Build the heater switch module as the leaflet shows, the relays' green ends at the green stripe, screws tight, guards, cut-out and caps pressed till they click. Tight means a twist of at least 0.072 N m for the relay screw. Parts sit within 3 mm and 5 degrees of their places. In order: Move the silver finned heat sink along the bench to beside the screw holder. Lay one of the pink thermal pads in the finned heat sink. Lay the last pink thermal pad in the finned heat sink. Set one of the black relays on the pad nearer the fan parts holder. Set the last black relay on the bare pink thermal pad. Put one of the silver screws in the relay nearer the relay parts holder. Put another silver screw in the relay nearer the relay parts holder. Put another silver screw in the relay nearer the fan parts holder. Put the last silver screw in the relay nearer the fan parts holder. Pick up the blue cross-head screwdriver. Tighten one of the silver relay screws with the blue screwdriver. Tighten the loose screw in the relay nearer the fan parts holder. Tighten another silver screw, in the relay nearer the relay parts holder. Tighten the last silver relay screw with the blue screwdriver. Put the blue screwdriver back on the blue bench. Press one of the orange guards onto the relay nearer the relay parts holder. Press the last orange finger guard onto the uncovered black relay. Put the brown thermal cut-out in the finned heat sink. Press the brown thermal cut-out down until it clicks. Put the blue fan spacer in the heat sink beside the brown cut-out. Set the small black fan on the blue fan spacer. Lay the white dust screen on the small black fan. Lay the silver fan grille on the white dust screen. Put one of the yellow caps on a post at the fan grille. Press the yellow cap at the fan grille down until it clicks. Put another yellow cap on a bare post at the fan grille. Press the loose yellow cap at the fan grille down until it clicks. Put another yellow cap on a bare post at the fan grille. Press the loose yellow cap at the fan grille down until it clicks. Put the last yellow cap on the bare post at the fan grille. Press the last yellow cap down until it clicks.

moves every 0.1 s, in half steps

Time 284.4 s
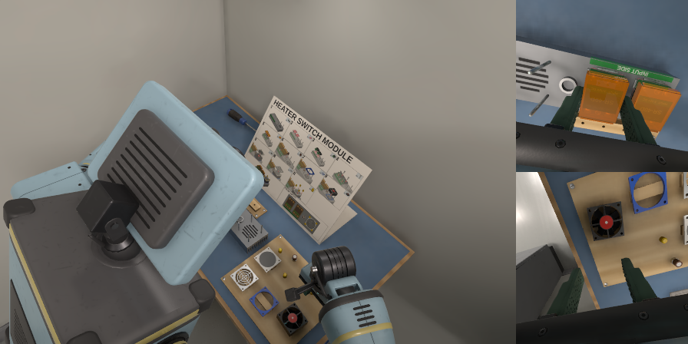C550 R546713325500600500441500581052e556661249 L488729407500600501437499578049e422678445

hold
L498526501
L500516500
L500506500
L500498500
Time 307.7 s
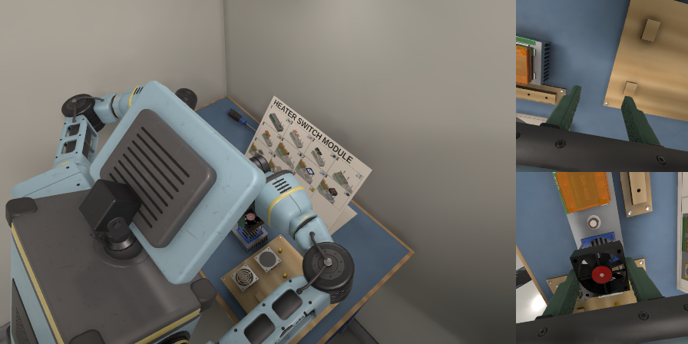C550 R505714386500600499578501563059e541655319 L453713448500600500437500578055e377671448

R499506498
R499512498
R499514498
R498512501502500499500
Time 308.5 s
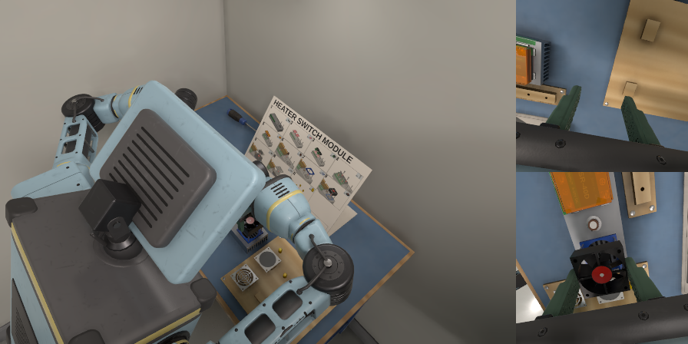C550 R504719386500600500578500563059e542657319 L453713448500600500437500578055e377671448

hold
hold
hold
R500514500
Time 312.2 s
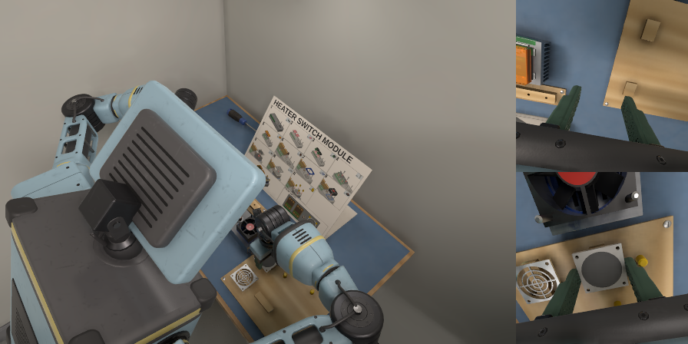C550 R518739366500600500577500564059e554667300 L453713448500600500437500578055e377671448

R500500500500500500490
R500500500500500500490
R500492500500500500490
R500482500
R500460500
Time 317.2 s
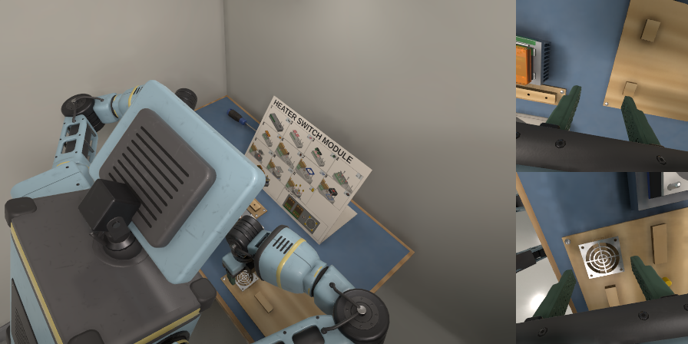C550 R501731351500600500577500564075e554661298 L453713448500600500437500578055e377671448

hold
hold
hold
R501516502
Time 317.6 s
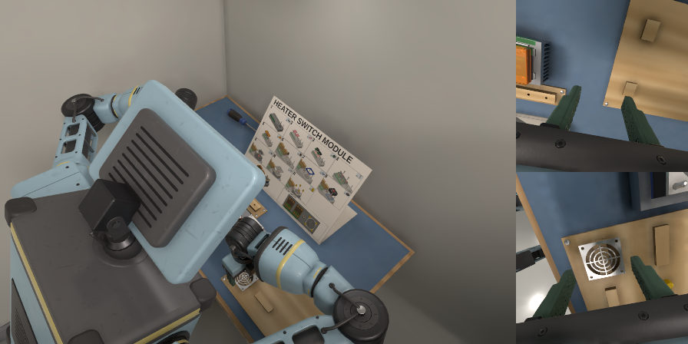C550 R501731351500600500577500564075e554661298 L453713448500600500437500578055e377671448

R501530502
R501536502
R501530502
R500518500500502500500
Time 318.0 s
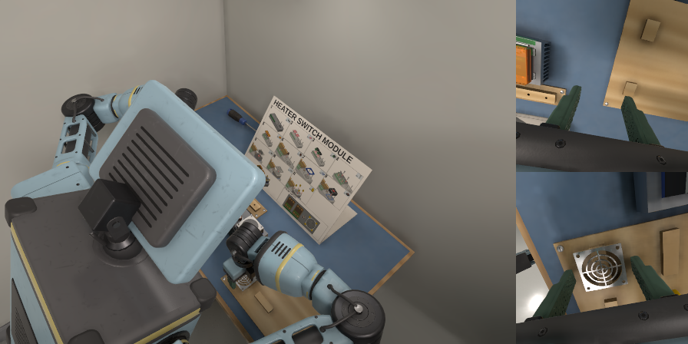C550 R501738352500600500577500564075e554665299 L453713448500600500437500578055e377671448

hold
R500502500500500500500
hold
R500500500500500500460
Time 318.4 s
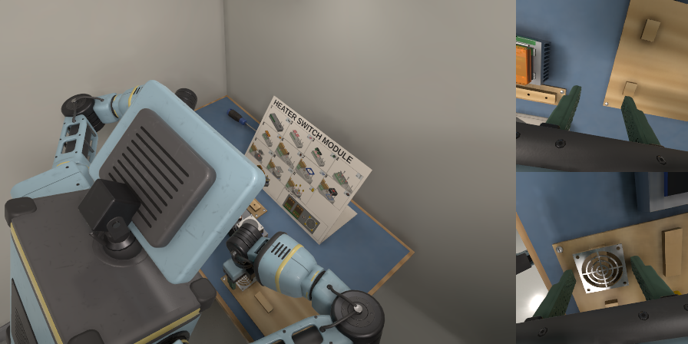C550 R501739351500600500577500564075e554666299 L453713448500600500437500578055e377671448

R500498500500500500460
R500498500500500500460
R500500500500500500460
R500498500500500500490
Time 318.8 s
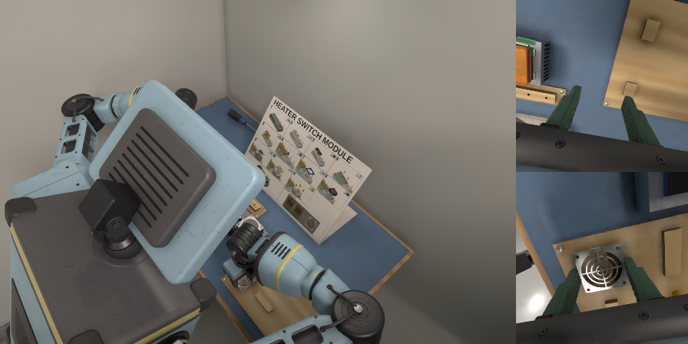C550 R501739351500600500577500564059e554666299 L453713448500600500437500578055e377671448

R500486500500500500490
R501466502500500500490
R503440510
R505418525e493448504
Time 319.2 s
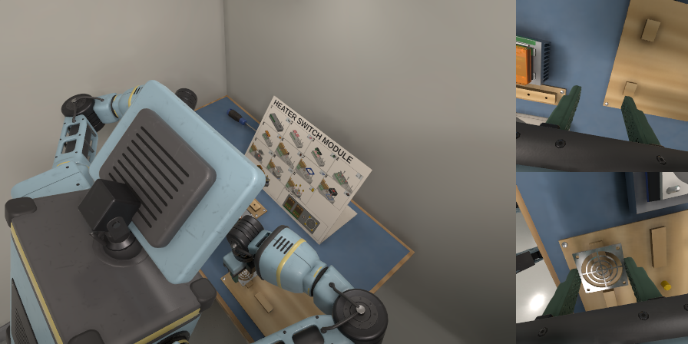C550 R502729353500600500577500564059e554662298 L453713448500600500437500578055e377671448

R506418556
R508432585497502499500
R509442604
R510452606
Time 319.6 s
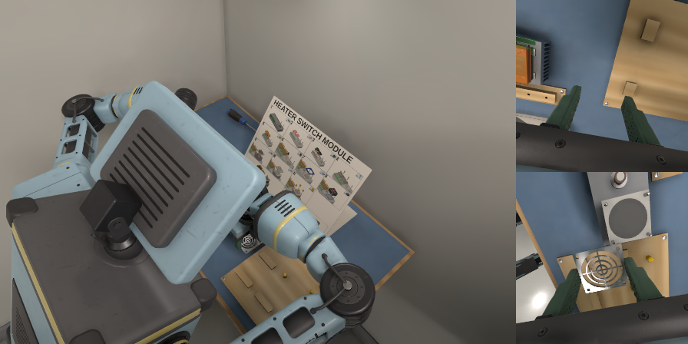C550 R503714372500600498578501563059e548654308 L453712448500600500437500578055e377671448

R509474595500502500500
R509500582
R506522549
R502530517
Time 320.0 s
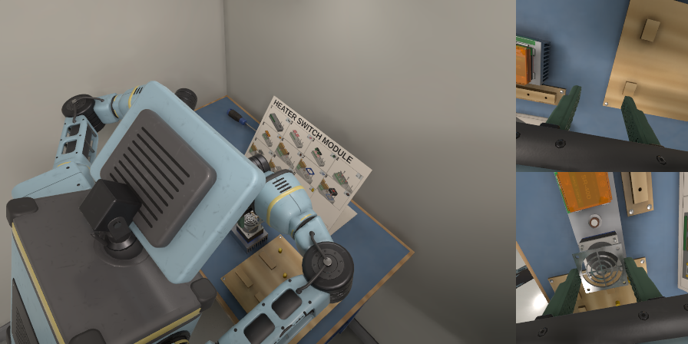C550 R504715386499600498578502562059e541655319 L452713448500600500437500578055e377671448

R501522502
hold
hold
hold
R499508498
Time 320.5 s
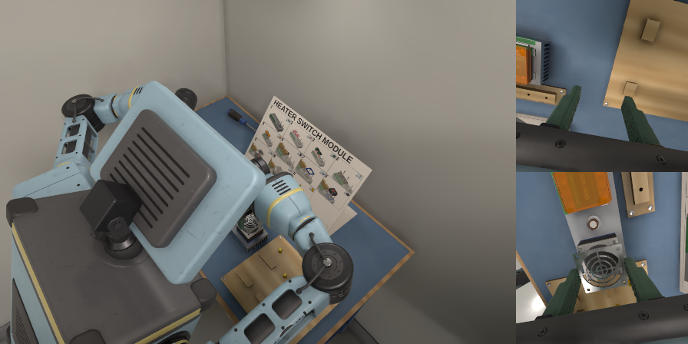C550 R505716386500600499578501562059e542656320 L453713448500600500437500578055e377671448

R499514498502500499500
R500516500
R500514500
R500514500
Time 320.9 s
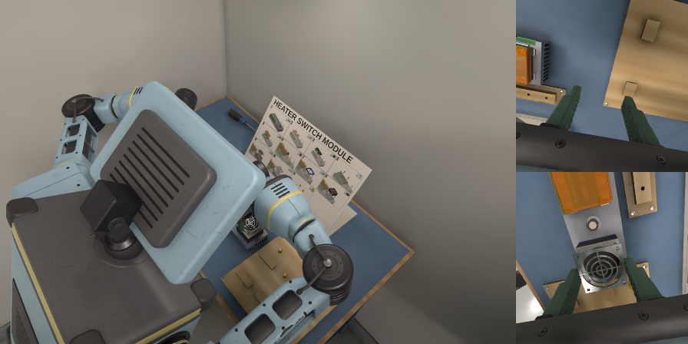C550 R504720386500600499578500562059e542658320 L453713448500600500437500578055e377671448

R499512498
R499512498
R500510500
R500506500
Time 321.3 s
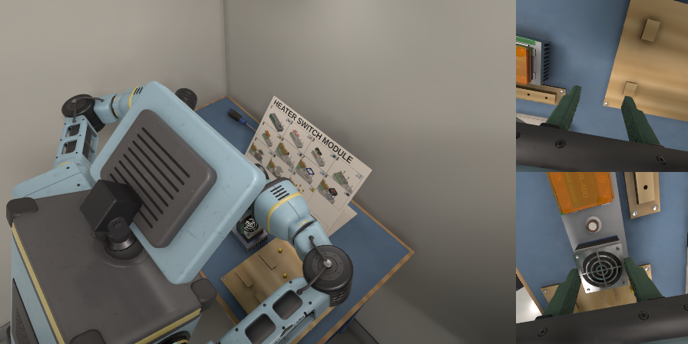C550 R504722386500600499578500562059e542659320 L453713448500600500437500578055e377671448

hold
hold
R500504500
R500506500
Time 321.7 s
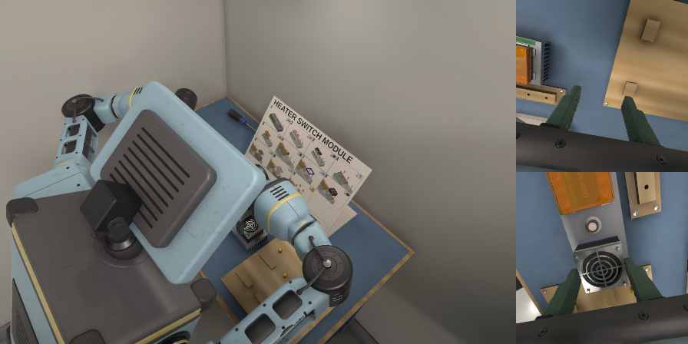C550 R504723386500600499578500562059e542659320 L453713448500600500437500578055e377671448

hold
R500500500500500500510
R500500500500500500509
hold
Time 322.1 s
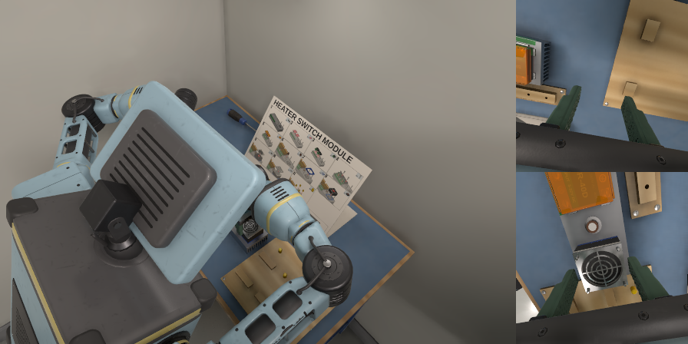C550 R504723386500600499578500562068e542660320 L453713448500600500437500578055e377671448

hold
R500498500
R500484500e497484499
R505468497
R529460486
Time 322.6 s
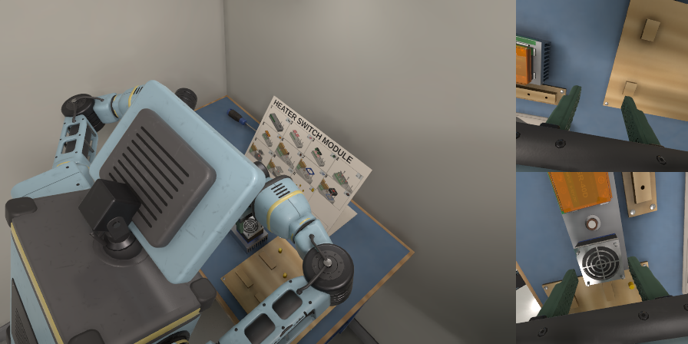C550 R505719385500600499578500563068e542657319 L452713448500600500437500578055e377671448

R557466471
R585492460
R595524452500500500460
R579558461500500500460
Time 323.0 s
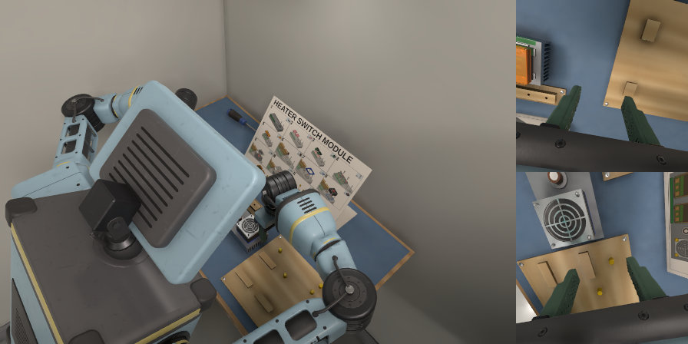C550 R523719376500600500578500562057e550657307 L453713448500600500437500578055e377671448

R555576472500500500463
R526564486
R509544495
R500522500
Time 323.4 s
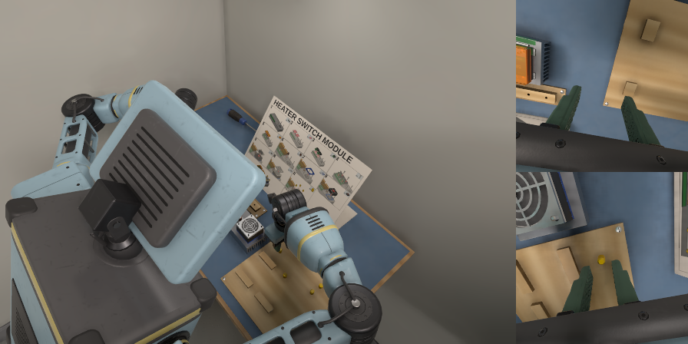C550 R529732374500600500578500562027e553665302 L453713448500600500437500578055e377671448

R498508501
hold
hold
R500514500
R499528498e500508500
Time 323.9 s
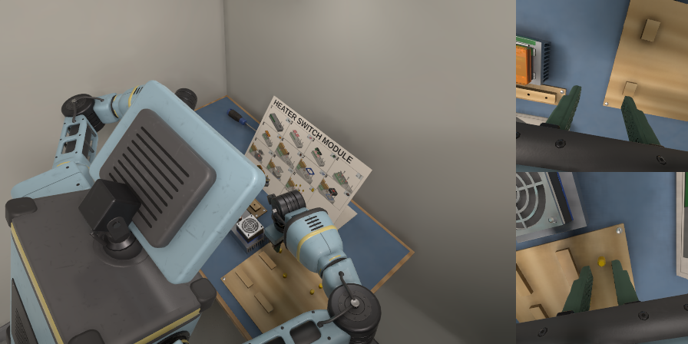C550 R528733374500600500578500562027e553666302 L453712448500600500437500578055e377671448

R501534497e499508503
R500530500e499512503
R500520500
R500506500
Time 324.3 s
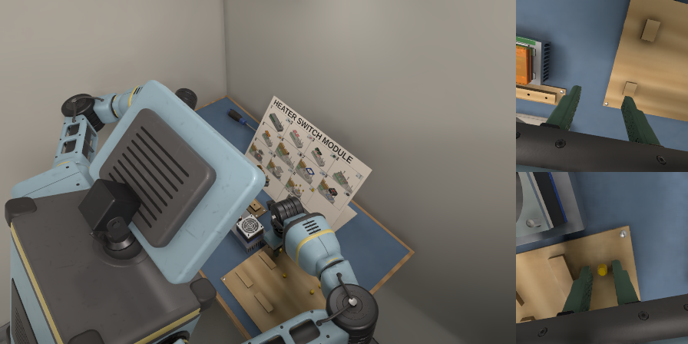C550 R528740374500600500578500562027e553668303 L453713448500600500437500578055e377671448

hold
hold
R500500500500500500473
hold
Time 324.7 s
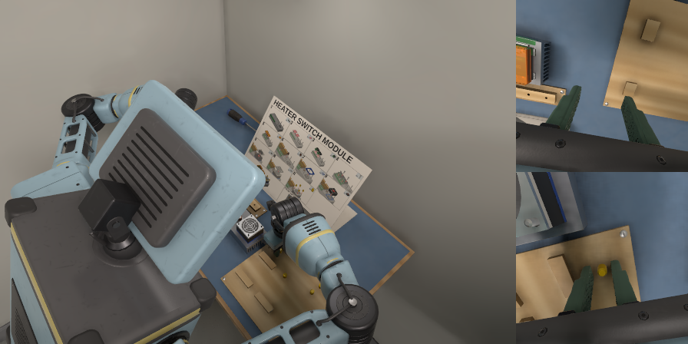C550 R528740374500600500578500562017e553668303 L453713448500600500437500578055e377671448

hold
hold
R500496500
R500484500
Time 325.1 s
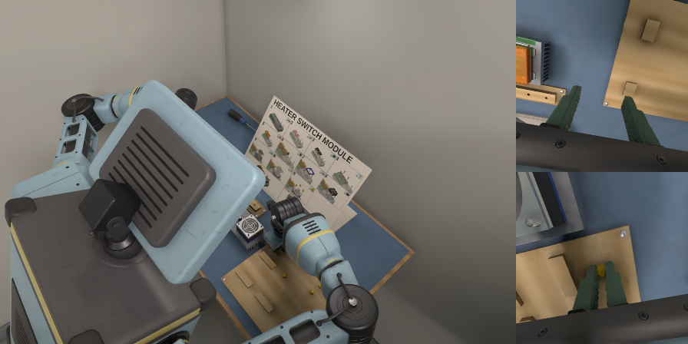C550 R528739374500600500578500562011e553668303 L453713448500600500437500578055e377671448

R498466501
R485438506
R468416513
R443414525
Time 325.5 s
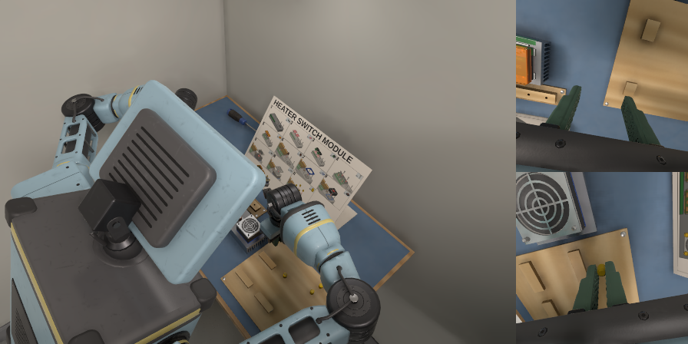C550 R524724376500600500578500562011e552662304 L453712448500600500437500578055e377671448

R422424532
R408436537497500499500
R405446539e450460566
R410472536
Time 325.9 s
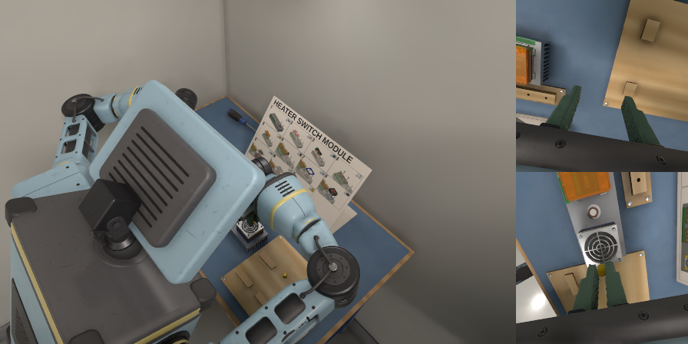C550 R504711384501600499578500562011e543653316 L453713448500600500437500578055e377671448

R423500531
R455522518
R484530509
R498522501
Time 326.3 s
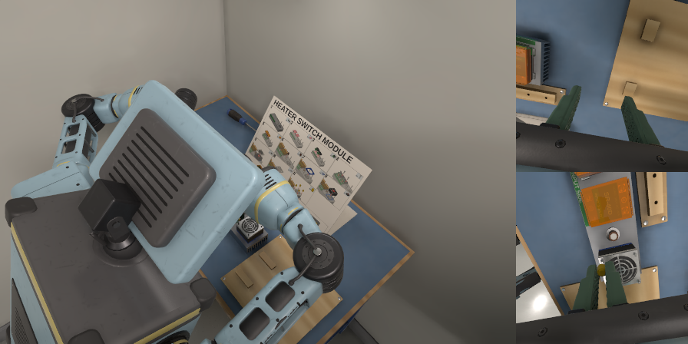C550 R495716387500600499578501562011e537654324 L453713448500600500437500578055e377671448

R502508499
hold
hold
R500506500
R500512500
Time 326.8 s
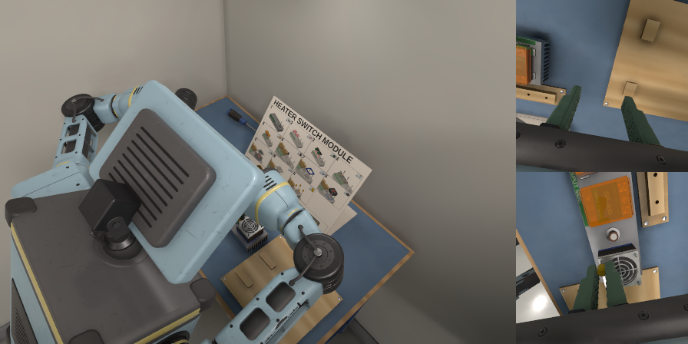C550 R496716387500600499578500562011e538655324 L453713448500600500437500578055e377671448

R499514498
R500512500
R500510500
R500510500
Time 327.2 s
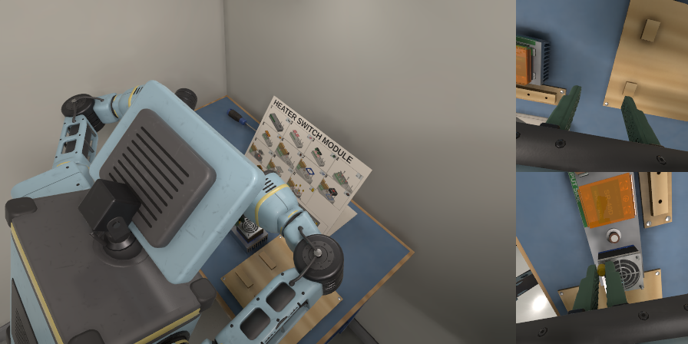C550 R496719387500600499578500562011e538656324 L453713448500600500437500578055e377671448

R500508500
R500508500
hold
hold
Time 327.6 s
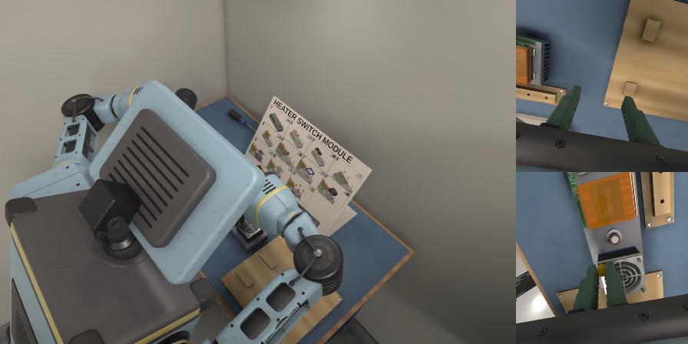C550 R496721387500600499578500562011e538657324 L453713448500600500437500578055e377671448

hold
R500504500
R500506500500502500510
R500504500500502500509
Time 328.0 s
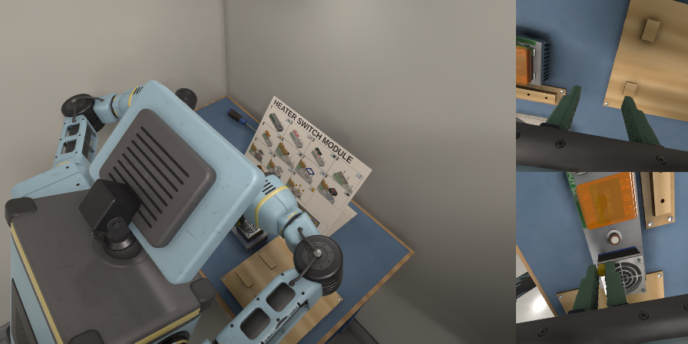C550 R496721387501600499579500562017e538657324 L453713448500600500437500578055e377671448

R500504500500500500500
hold
R500498500
R500490500
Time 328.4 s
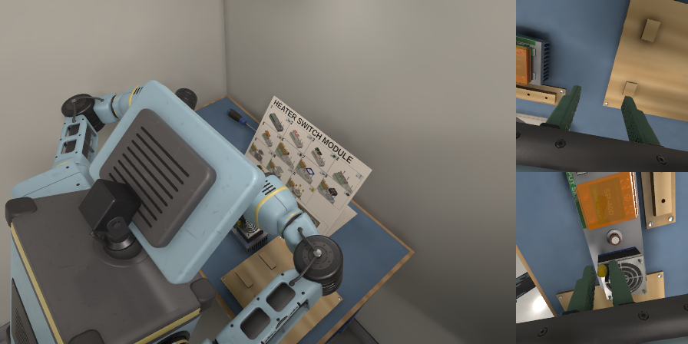C550 R496721387500600499579500562020e538658324 L453713448500600500437500578055e377671448

R500484500
R500480500
R500482500
R500488500
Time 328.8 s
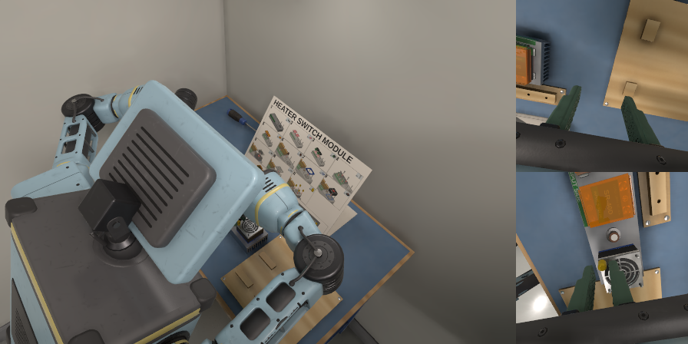C550 R496718387501600499579500562020e538656324 L453713448500600500437500578055e377671448

hold
hold
R500500500500500500480
hold
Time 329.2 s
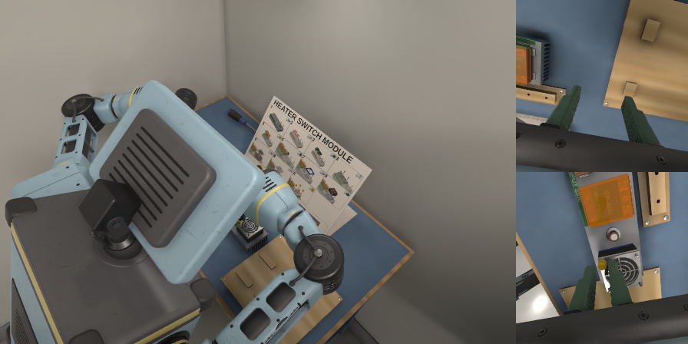C550 R496717387500600499579500562010e538655324 L453713448500600500437500578055e377671448

hold
hold
R500502500
R500512500
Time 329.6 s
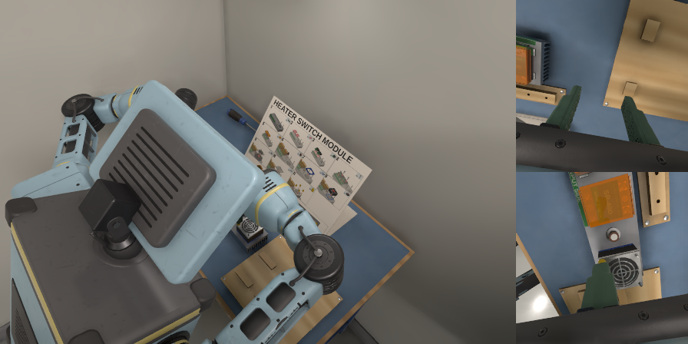C550 R496718387501600499579500562000e538656324 L453713448500600500437500578055e377671448

R500522500
R500528500
R500534500
R500536500
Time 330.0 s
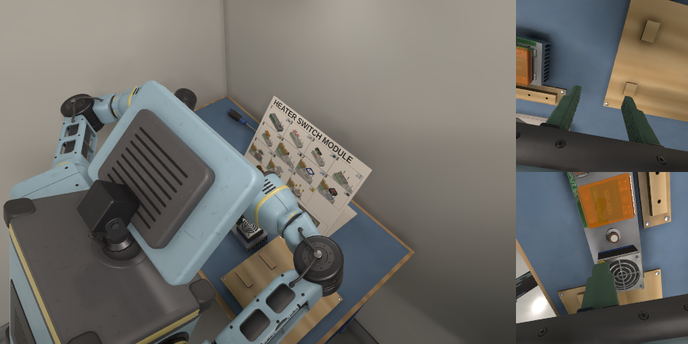C550 R496719387501600500579499562000e538657324 L452712447500600500437500578055e377671448

hold
hold
hold
R500522500
R504506498
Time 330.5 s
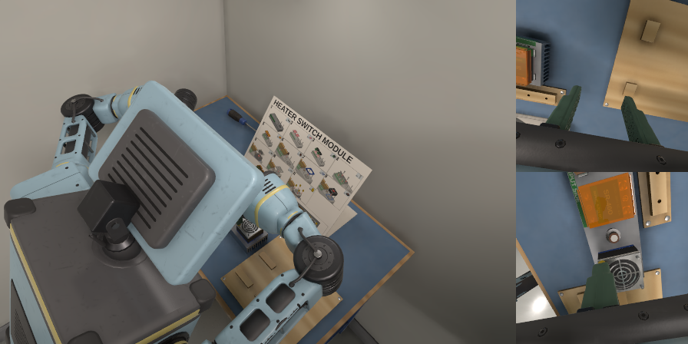C550 R496719387501600499579500562000e538657324 L452713447500600500437500578055e377671448

R514482488
R532462471
R553478448
R572512431500500500527e552500424
